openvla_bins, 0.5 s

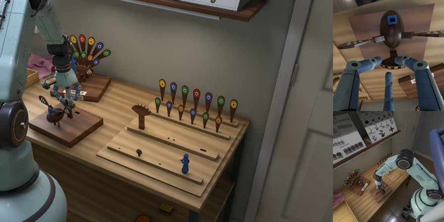R -401 -41 1465, -1 81 59, -35 -55 76, 38, tips 0 -26 146, 22 11 146, -25 15 146. Base. Camera 919, 3 -83 -56

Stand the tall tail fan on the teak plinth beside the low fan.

184 106 95 127 125 126 77 128 127 128 129 129 128 128 128 128 128 128 128
